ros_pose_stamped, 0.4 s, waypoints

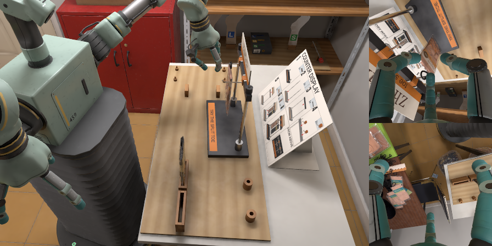R 285 -340 1219, 0 0 -100, 50 87 0, 142, tips 0 -82 147, 71 41 147, -71 41 147. L 468 291 1140, 28 9 -96, -92 -28 -29, 39, tips 0 28 146, 24 -14 146, -24 -14 146. Base. Camera 656 -520 1730, -24 64 -73, 94 33 -2
right_pose: {position: {x: 0.2848, y: -0.3395, z: 1.2192}, orientation: {x: -0.258, y: -0.966, z: -0.001, w: 0.001}}
right_gripper: {position: 0.1421}
right_thumb: {thumb_x: 0.0000, thumb_y: -0.0818, thumb_z: 0.1467}
right_index: {index_x: 0.0707, index_y: 0.0408, index_z: 0.1467}
right_middle: {middle_x: -0.0707, middle_y: 0.0408, middle_z: 0.1467}
left_pose: {position: {x: 0.4680, y: 0.2908, z: 1.1398}, orientation: {x: -0.794, y: 0.590, z: -0.087, w: 0.119}}
left_gripper: {position: 0.0393}
left_thumb: {thumb_x: 0.0000, thumb_y: 0.0278, thumb_z: 0.1464}
left_index: {index_x: 0.0239, index_y: -0.0138, index_z: 0.1465}
left_middle: {middle_x: -0.0239, middle_y: -0.0138, middle_z: 0.1461}
base: {forward: 0.0000, left: 0.0000, turn_left: 0.000}

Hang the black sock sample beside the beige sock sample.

right_pose: {position: {x: 0.2849, y: -0.3407, z: 1.2188}, orientation: {x: -0.258, y: -0.966, z: -0.002, w: 0.001}}
left_pose: {position: {x: 0.4602, y: 0.1298, z: 1.1045}, orientation: {x: -0.793, y: 0.600, z: -0.064, w: 0.084}}
left_gripper: {position: 0.0401}
left_thumb: {thumb_x: 0.0000, thumb_y: 0.0286, thumb_z: 0.1462}
left_index: {index_x: 0.0243, index_y: -0.0137, index_z: 0.1469}
left_middle: {middle_x: -0.0240, middle_y: -0.0139, middle_z: 0.1471}
